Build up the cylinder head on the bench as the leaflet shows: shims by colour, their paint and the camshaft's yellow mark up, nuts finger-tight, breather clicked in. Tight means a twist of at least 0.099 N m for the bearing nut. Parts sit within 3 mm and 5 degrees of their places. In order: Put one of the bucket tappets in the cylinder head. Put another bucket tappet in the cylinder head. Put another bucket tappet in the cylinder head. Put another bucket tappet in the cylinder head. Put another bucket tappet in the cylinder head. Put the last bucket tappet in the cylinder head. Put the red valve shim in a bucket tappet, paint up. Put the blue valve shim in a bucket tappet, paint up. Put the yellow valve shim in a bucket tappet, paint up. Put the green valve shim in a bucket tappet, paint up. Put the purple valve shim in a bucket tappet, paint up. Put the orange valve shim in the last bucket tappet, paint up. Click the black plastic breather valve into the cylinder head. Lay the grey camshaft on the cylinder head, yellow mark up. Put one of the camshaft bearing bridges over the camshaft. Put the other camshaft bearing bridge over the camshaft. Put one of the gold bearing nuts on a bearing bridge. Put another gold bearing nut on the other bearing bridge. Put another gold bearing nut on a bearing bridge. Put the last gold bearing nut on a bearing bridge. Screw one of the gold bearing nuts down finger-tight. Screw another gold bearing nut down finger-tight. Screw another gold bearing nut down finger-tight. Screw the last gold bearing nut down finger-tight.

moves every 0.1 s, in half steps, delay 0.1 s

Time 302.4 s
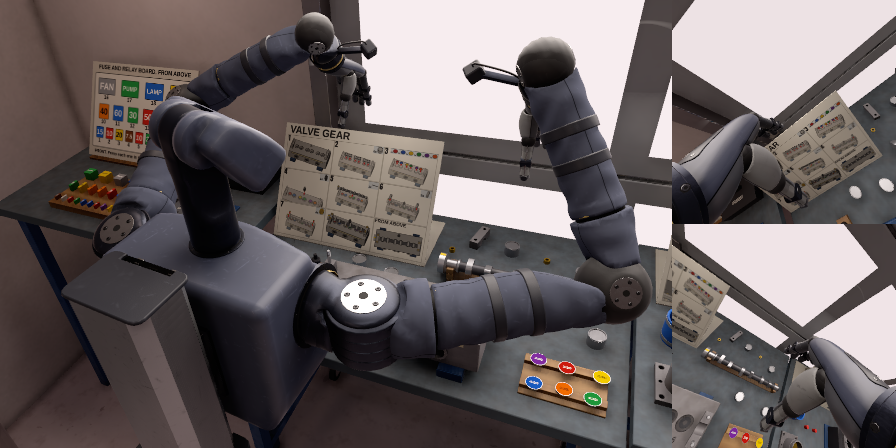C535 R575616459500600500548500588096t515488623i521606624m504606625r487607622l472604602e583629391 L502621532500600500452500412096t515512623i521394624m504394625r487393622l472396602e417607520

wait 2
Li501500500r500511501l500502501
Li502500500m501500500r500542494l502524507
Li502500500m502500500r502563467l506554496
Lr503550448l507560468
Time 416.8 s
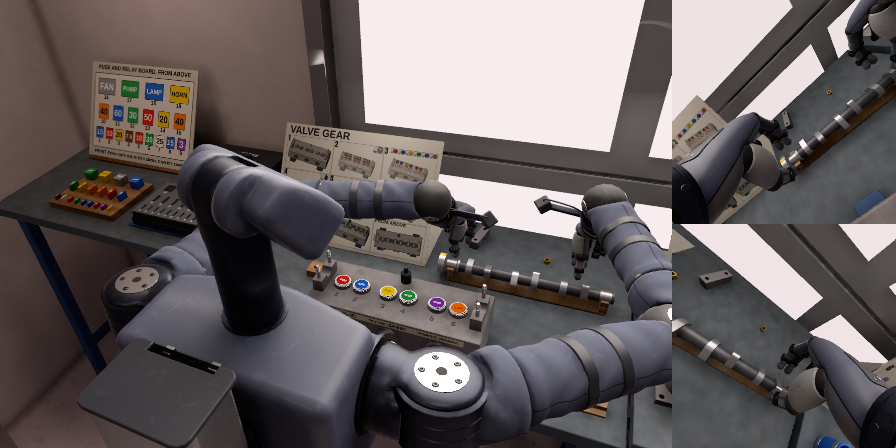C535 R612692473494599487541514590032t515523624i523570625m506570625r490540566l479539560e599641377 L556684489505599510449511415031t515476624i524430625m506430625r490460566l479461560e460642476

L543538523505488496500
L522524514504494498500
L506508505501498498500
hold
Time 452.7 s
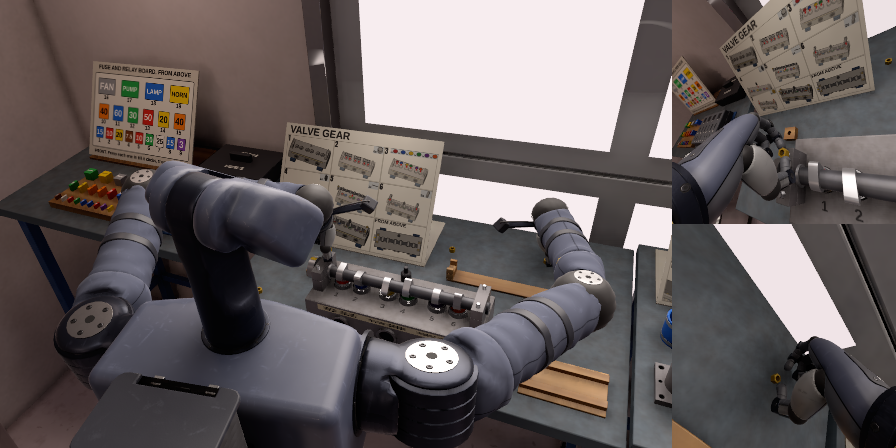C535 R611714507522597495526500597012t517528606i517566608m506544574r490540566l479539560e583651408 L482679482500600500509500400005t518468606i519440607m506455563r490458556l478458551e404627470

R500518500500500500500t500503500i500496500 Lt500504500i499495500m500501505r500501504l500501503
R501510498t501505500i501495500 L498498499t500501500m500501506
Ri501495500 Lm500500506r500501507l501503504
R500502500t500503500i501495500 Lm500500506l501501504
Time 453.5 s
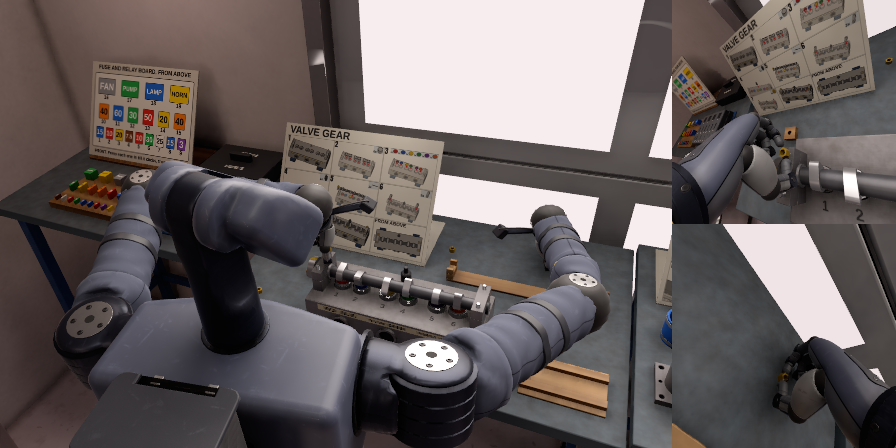C535 R611717507522597495526499597003t517533607i519558608m506544574r490540566l479539560e582653409 L482679482500600500509499400011t518471606i518435607m506456573r490460565l478461558e404627470

Rt501503498i501497498m500500497r500500497
Rm500500497r500500497l501500497
Rt500504499i501496499m500500497r500500497
Ri500495499m500500497r500500497l501501497
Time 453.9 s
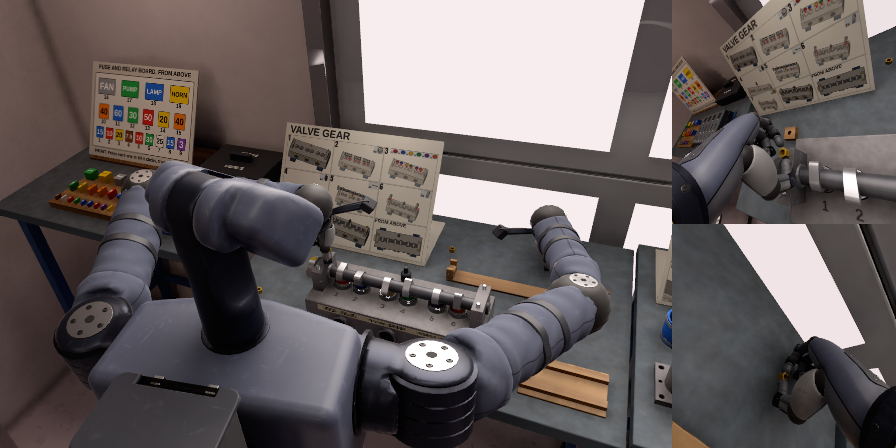C535 R611717507522597495526500597002t518534606i519558607m506544571r490540563l479539557e582653409 L482679482500600500509500400011t518471606i518435607m506457574r490460566l479461559e404627470

Rm500500497r500500497
R500500500m500500497r500500497l500500498 L500498500t500501500i500499500
R498484496m500500497r500500497l500500498 L499480502
R493466490 L493462502
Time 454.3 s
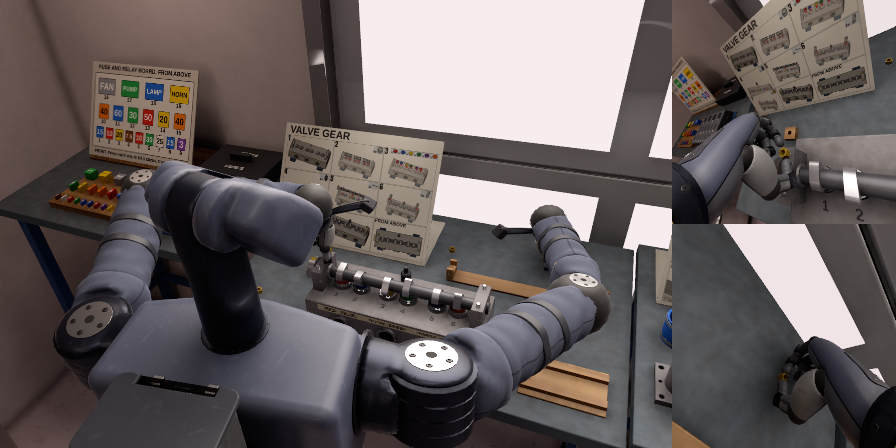C535 R610717507522597494526500597002t518534606i518557608m506544567r490540560l479540554e582653409 L482678482500600499509499400012t518472606i518434608m506457574r490460566l479461559e404627470

R476450472500496500500t500502499i501497498m500500497r500501498l500501498 L473470509500508500500
R454446452500492500500t500501499m500501499r499502500l500501499 L447492517500520500500
R440446436500488500500m500500501l500500501 L432512523500528500500
R436446433500486500500t500502499m500500502r500501501 L428530525501532498500
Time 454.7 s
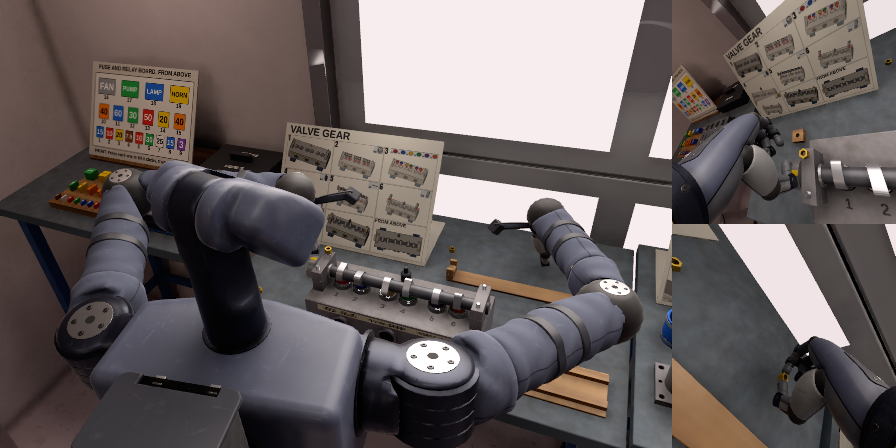C535 R604707499522597496522499598002t518534606i519558608m506544564r490541558l479541552e588649400 L474674485500600500499500400012t518472606i518434608m506456574r490460566l479461559e396625469

R437446431499486502500r500500501e534470430 L430540525500536500500e396524471
R437450428499486502500t500503499i500496498 L433544524500536500500e403520463
R435452427499488502500t500503498m500500499r500500499l500501499 L434546523500536500500
R435452427497488500500t500504498i501495498m500500498r500501498 L436550521500536500500
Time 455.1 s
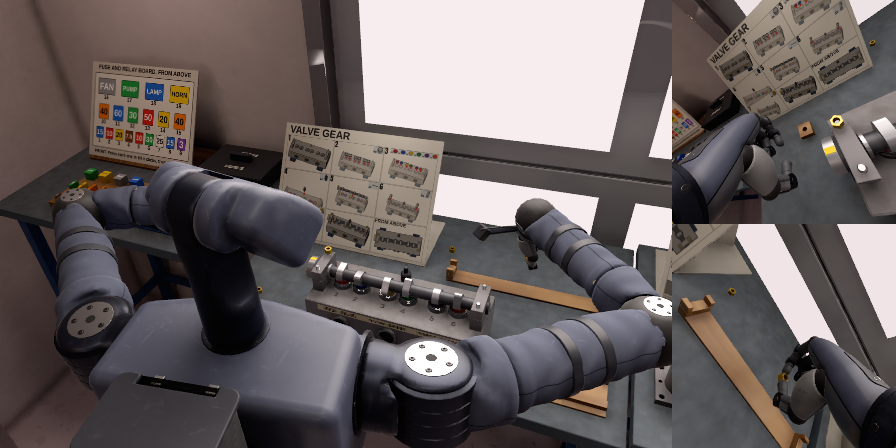C535 R590696484523597498512499599002t518534606i518558608m506544566r490542559l478540554e596644384 L459683491500600500473500404012t518472606i518434608m506456574r490460566l479461559e374630462

R435450430499486502500m500501498l500501498 L437552522501534498500
R435454430499486502500m500501498r500501498 L440554522501534498500
R435456427497486500500e508478453 L443556522500536500500
R435454427497486500500 L447558520500534500500
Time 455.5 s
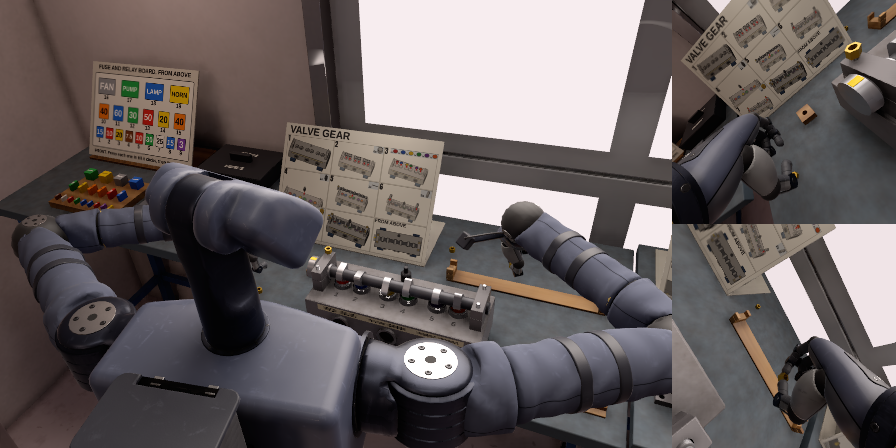C535 R576686468523597501502499600002t518534606i519557608m506545564r490543557l478542551e599641372 L446694495500600500449500414012t518472606i518434608m506456574r490460566l479461559e357637452

R434456429499486502500 L456558514501526498500
R435460430499486502500 L470552510501516498500
R444470439499490502500 L485532506
R457480451
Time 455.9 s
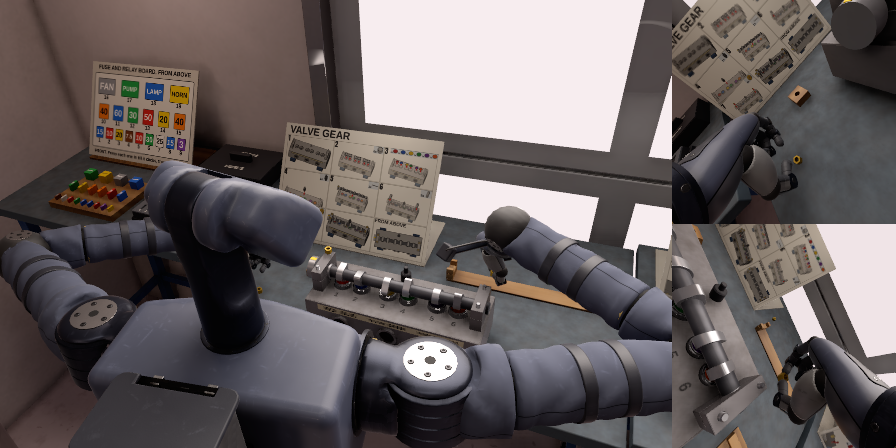C535 R562677453523597503492499600002t518534606i519557608m506545563r490543556l478542551e600637363 L438706498501600500435500424012t518472606i518434608m506456574r490460566l479461559e351640446

R475492473
R492498491497498500500
Rt500503499 L500500500
R502500501499500502500t500501499i500497498m500500501
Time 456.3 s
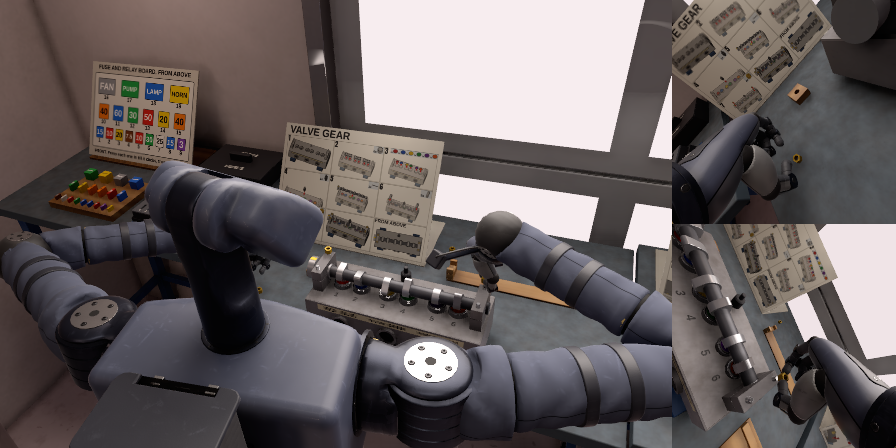C535 R558675448523597502491500600002t518534606i519557608m506545563r490543556l478542551e600636360 L438706498501600500435500424012t518472606i518434608m506456574r490460566l479461559e350641446

R500500500m500499502r500499502l501499502
Rm500499503r500499503 L501502498
R500506500t500501500m500499503l501499502 L500512500499494502500
R499514502 L500526500499486502500
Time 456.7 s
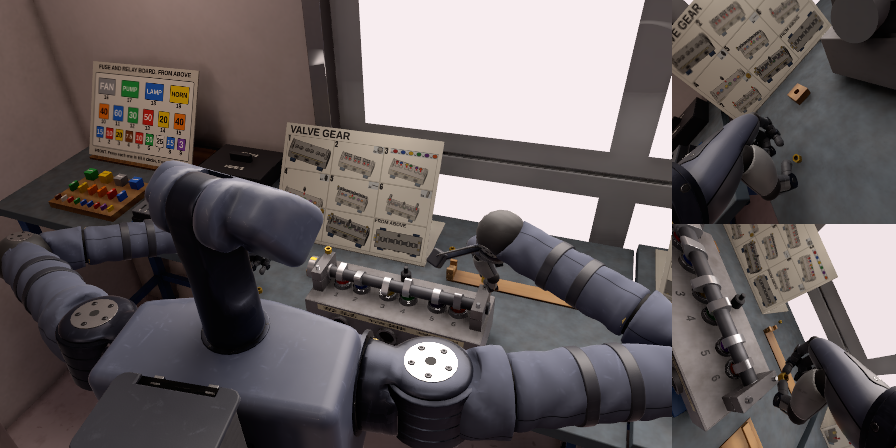C535 R558675448522598502491500600002t518534606i518558608m506544566r490542559l479541553e600636360 L438707498501600500435500424012t518472606i518434608m506456574r490460566l479461559e350641446

R499516502 L500536500502482501500
R500512500 L500542500502482501500
R500510500 L500536500500488500500
R500510500i500498499m500500501r500500501l500500501 L500526500t499497500i500503500
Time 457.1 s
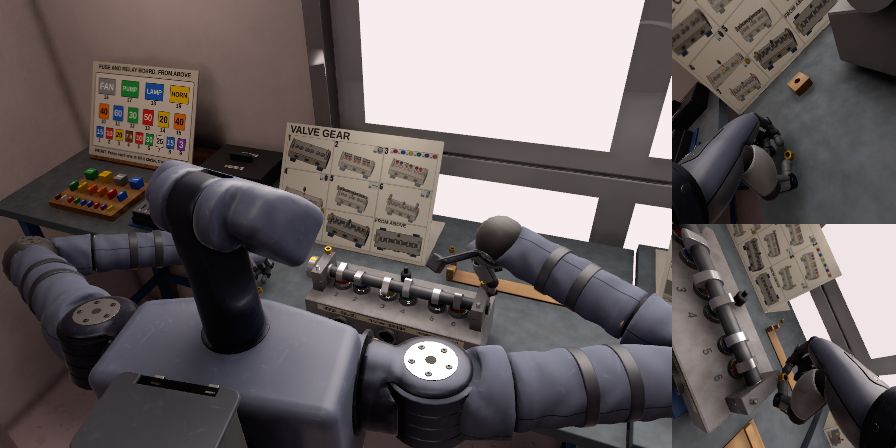C535 R558678448522598502491500600002t518533607i518558608m506544567r490542559l479540554e600637360 L438715498500600500445500416012t518472606i518434608m506456574r490460566l479461559e352644447

Rt500501500i500499500 L500514500t499495500i500505500
R500502500t500499500i500501500m500500499r500500499l500500499 L500506500e503498502
Rt500498500i500502500m500500499r500500499l500500499 Lt500497500i500505500e503496502
Rt500496501i499504500 Li501505500
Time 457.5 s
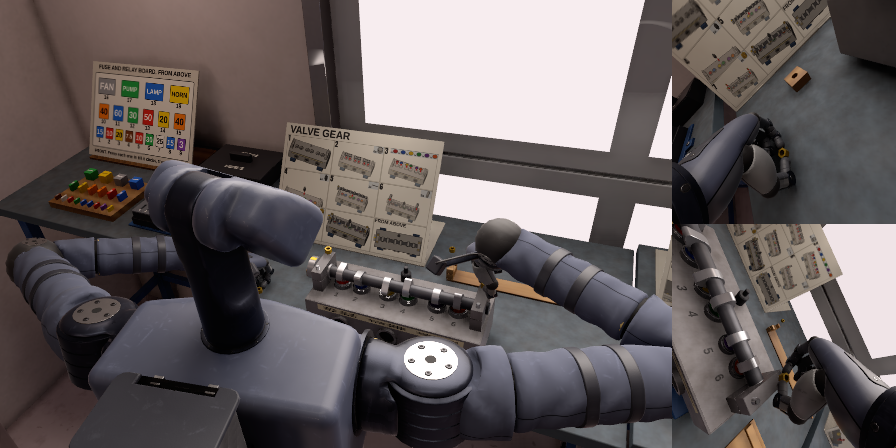C535 R558679448522598502491500600004t518532607i518558608m506544567r490542559l479540554e600637360 L438718498500600500446500416006t517468606i518438608m506456574r490460566l479461559e353646448

Rt500495501i499505500 Lt501499500i501505500
Rt500496500i499506500m500500503r500500502l500500502 Li500501500
R500498500t500499499m500500505r500498503l500500503 Lt500500499i500501499
Rm500500506r500498504l500500503 Lt500497498i500503498m500500497r500500497l500500498
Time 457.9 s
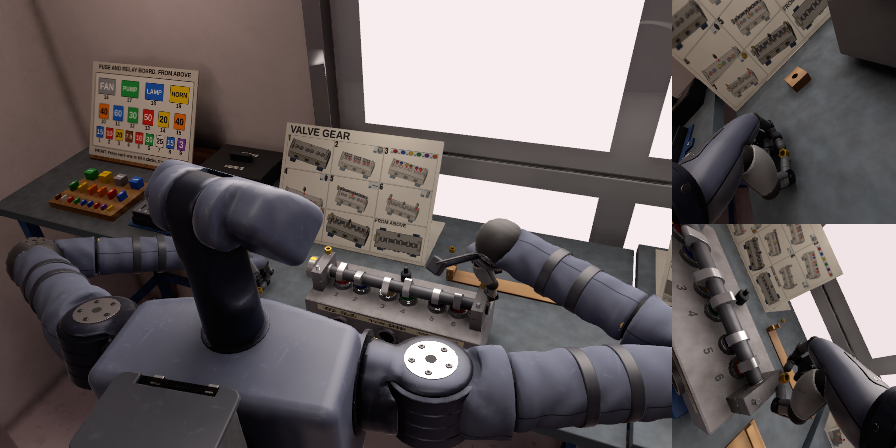C535 R558679448522598502491500600012t518527607i517565608m506543568r490541560l478540555e600637360 L438717498500600500446500416004t518467607i518441608m506456574r490460566l479461559e353646448

L500502500l501500497
Rm500500503r500500502l500500502 Lt501496498i501505498m500500497r500500497
Rr500500502 Lt500496499m500500497r500500497l501499497
Lm500500497r500500497
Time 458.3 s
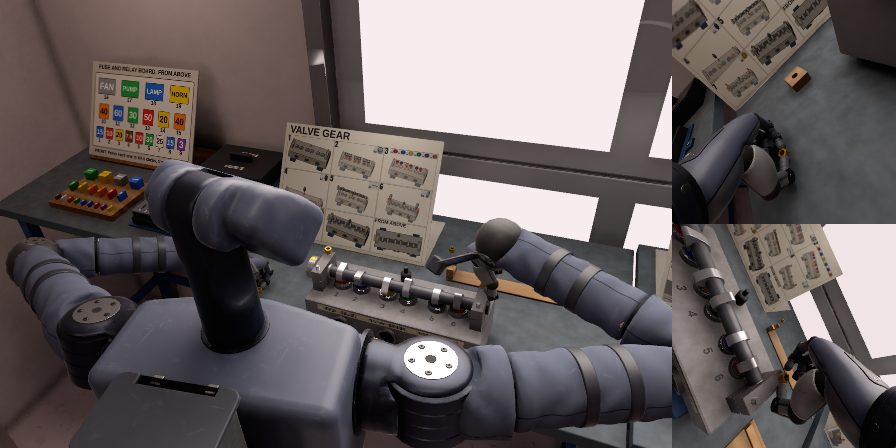C535 R558679448522598502491500600012t518528607i517566608m506543574r490540564l478540558e600637360 L438718498500600500446500416002t518466606i518442607m506456571r490460563l479461556e353646448

R500498500r500501502l501499502 L500498500m500500497r500500497l500500498
R500478503 L500480500m500500497r500500497l500500498
R499456507 L501458498
R498456532502506501500 L512430491500502500500m500500497r500499498l500499498
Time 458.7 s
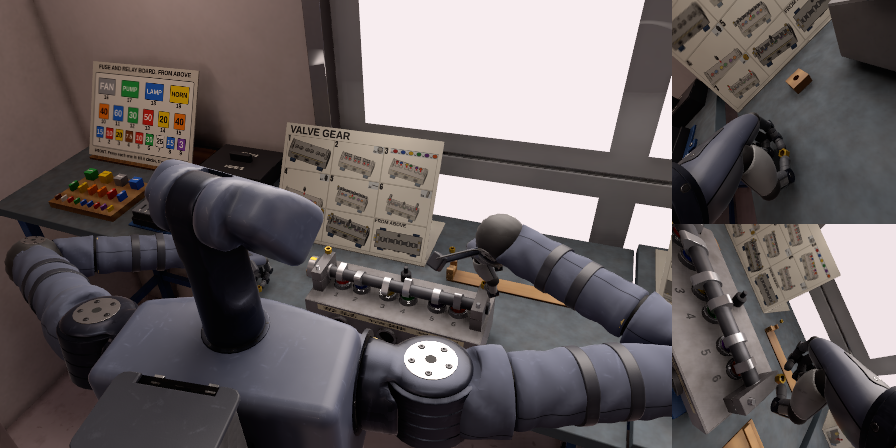C535 R558676449522598502491500600012t518528607i517566608m506543574r490540566l479539560e600637360 L438715498500600500446500416002t517466606i519442608m506456567r491460559l479460553e353645448

R500474563502512504500 L523412483500506500500
R501500587499518507500e491498584 L538410474499506502500e512462514
R503522598501522508500e484502589 L551416466499506502500m500499498r499499499l500499499e520464523
R503534601504524508500 L562424459500506500500e534470528
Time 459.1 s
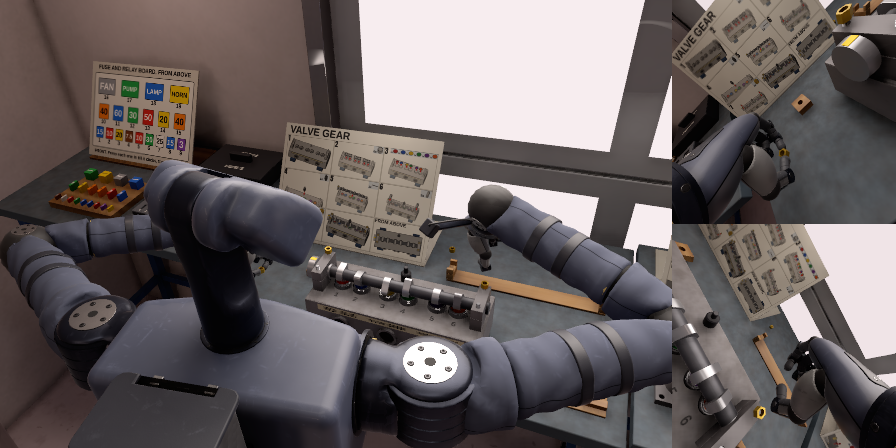C535 R558672463518598500501500600012t518528607i517566608m506543574r490541566l479539560e599636373 L444697494499600500443500418002t517466606i519442608m506456564r491459558l479459552e353639449

R500540598504524508500 L567432453500506500500e541468532
R499544596504522508500 L573438448500508500500r500499499
R499548596504522508500 L576446445499508502500
R502552595504524508500 L578452444497506500500
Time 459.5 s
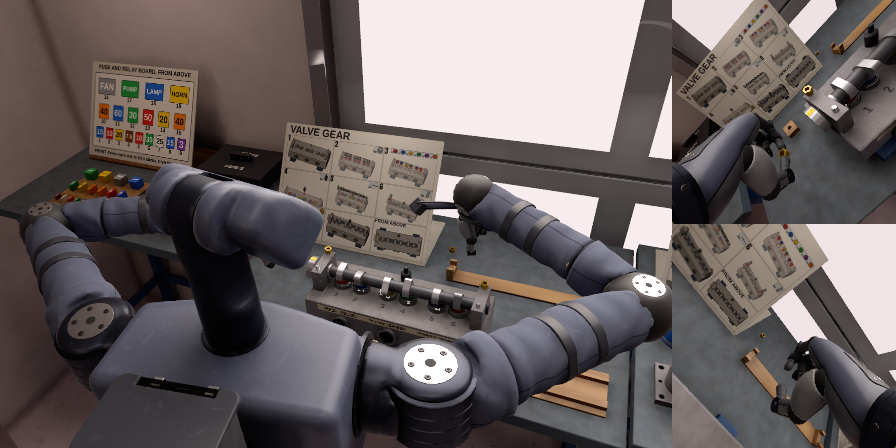C535 R558681484512599499519499598012t518528607i517566608m506543574r490541566l479539560e594639391 L459682483499600501439500421003t517466606i519442608m506455563r490458556l478458551e362632455

R502554592502524507500e458520571 L578462444498506499500
R500556591502522507500e453520567 L567476453
R500556591504522508500e446524570 L552488462500504500500
R502560590504524508500 L530496478
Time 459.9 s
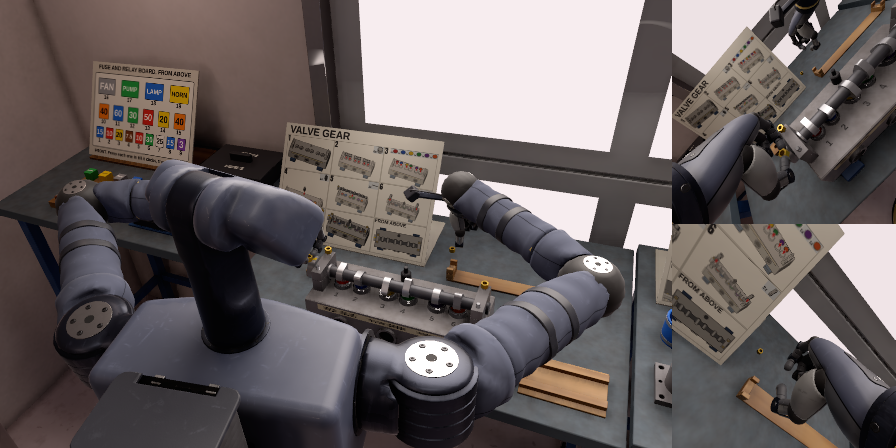C535 R557692504505600498535500594012t518528607i517566608m506543574r490541566l479539560e584644408 L475675472499600500436500423003t517466606i519442608m506455563r490458556l478458551e376626463

R501560587505524506500
R501554571505518504500
R499544550503510502500
R500526526
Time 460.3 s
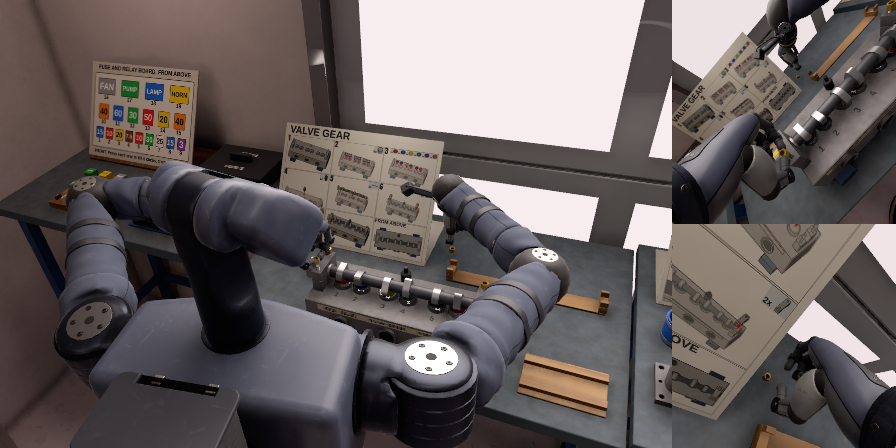C535 R557704521500600499549501587012t518528607i517566608m506543574r490541566l479539560e570650421 L477675471499600500435499424003t517466606i519442608m506455563r490458556l478458551e381626465

R503508510
hold
R500500500 L500500500
R498502499500498500500
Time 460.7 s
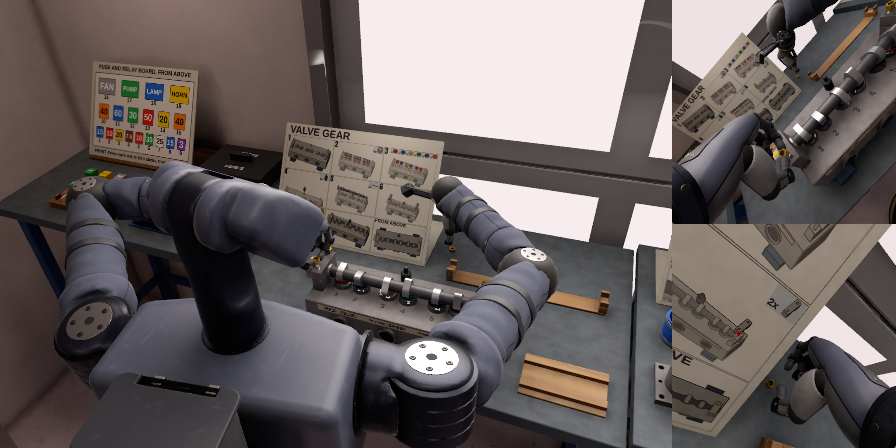C535 R557706524500600500549500587012t518528607i517566608m506543574r490541566l479539560e567651424 L477675471499600500435499424003t517466606i519442608m506455563r490458556l478458551e381626465

R500506500500486500500 L502508501
R500510500501470498500 L502514501
R501514498501462498500 L502516501
R501516498500464500500 L500512500
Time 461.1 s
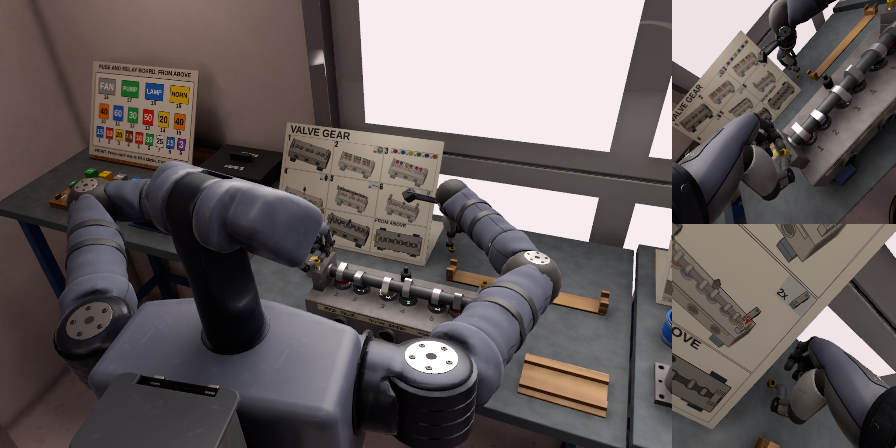C535 R557708524500600500536500593012t518528607i517566608m506543574r490541566l479539560e568652423 L477677471499600500435499424003t517466606i519442608m506455563r490458556l478458551e381627465

R500518500500476500500 L500510500
R498522499 L500510500t500497499i500504498
R498526499 Lt500499499i500502499
R500530500e495506504 L498502499t500501500i500499500
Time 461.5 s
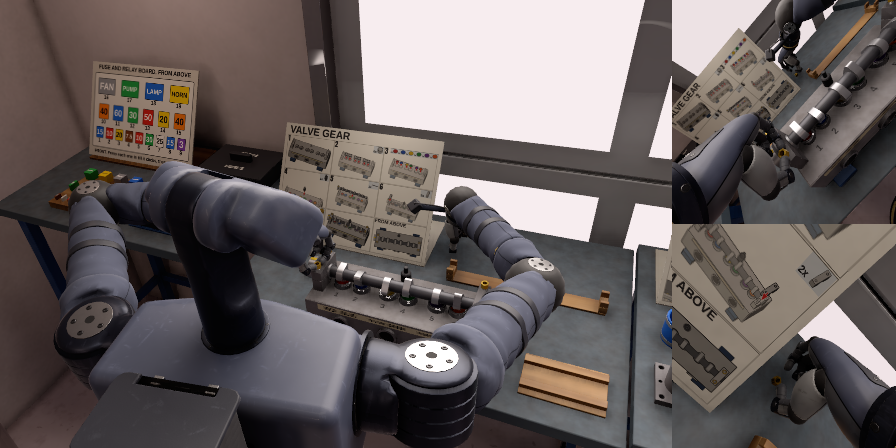C535 R557712523500600500522500598012t518528607i517566608m506543574r490541566l479539560e569655421 L477679471499600500435500424003t517466606i518442608m506455563r490458556l478458551e381628465

R502526501 Lt500502500i500498500
R500518500t500503500i501496500 Lt500504500i500497500
R498512499t500505500i501495500 Lt500505501i500496500
Ri501495500 Lt500503500i499495500m500501505r500502503l501502502
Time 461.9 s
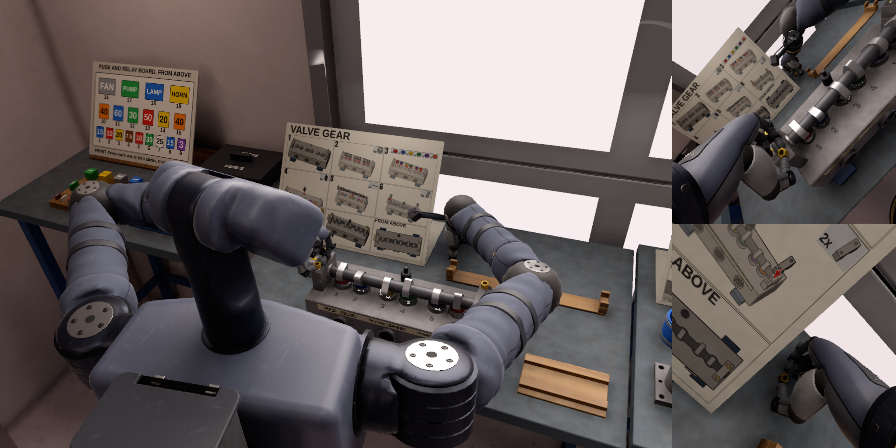C535 R557717524500600500522500598009t518529607i518564608m506543574r490541566l479539560e568656422 L477679471499600500435499424007t517469606i518439608m506455563r490458556l478458551e381628465

R500502500i500495500 Li499496500m500500506r500502506l501502506
Ri500495500 Lm500500506r500500505l500501504
Rt500502500i500495500 Lm500500506r500500503l500501503
Rt500499499i500499499 Lm500501505r500500502l500500502
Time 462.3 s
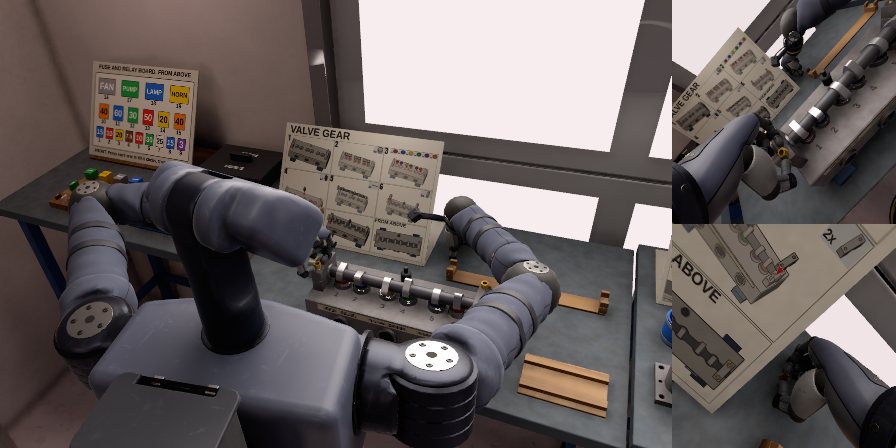C535 R557718524500600501522499598003t518533607i518558608m506543574r490541566l479539560e568657422 L477679471499600500435499424011t517471606i517435608m506456569r490459562l479460556e381628465

Rt500502498i500498498m500500498r500500498l500500498 Lr500500502
Rt501503497i501497497m500500497r500500497 Lm500500502r500500502l500500502
Rm500500497l501500497 Lr500500502
Rt500503499i501495499m500500497r500500497 Lr500500502l500500502
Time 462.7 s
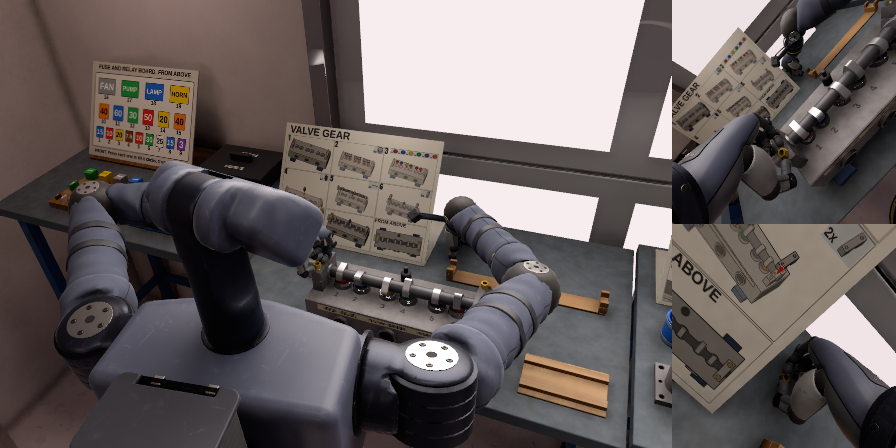C535 R557718524500600500522499598002t518534605i519558607m507543572r490540564l479539558e568657422 L477679471499600500435499424011t517471606i517434608m507457574r490459564l478461558e381628465

Rm500500497r500500497l501500497
Rm500500497
R500498500m500500497r499500497l500500498 L500498500t500497500i500503500
R500480497m500500497l500500498 L500488500t500498500i500502499
